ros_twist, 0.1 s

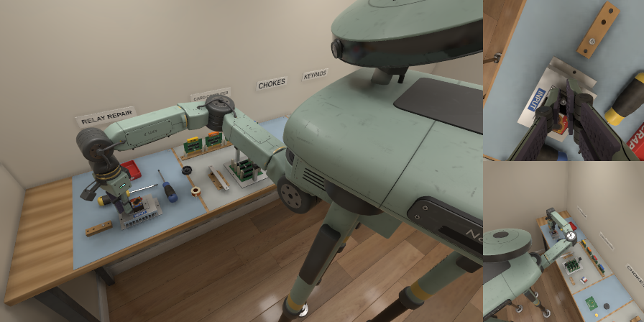R 638 345 59, 1 0 -100, 97 26 1, 8. Base. Camera 66 419 637, 53 -56 -64, -71 -70 3

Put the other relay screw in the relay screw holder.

twist: {linear: {x: 0.000, y: 0.000, z: 0.055}, angular: {x: 0.00, y: 0.00, z: 0.00}}
gripper: {position: 0.006}
cmd_vel: {linear: {x: 0.000, y: 0.000}, angular: {z: 0.00}}
